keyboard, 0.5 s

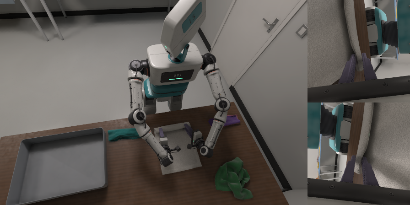R 118 1053 384, -6 51 86, 10 86 -51, 20. L 310 1054 423, -27 51 82, -11 -86 50, 20. Base. Camera 1888, 5 86 51, 100 -6 0

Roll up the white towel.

R> d4 r19 s22 k3 l1 z6 L> d4 r18 s21 k3 l1 z6
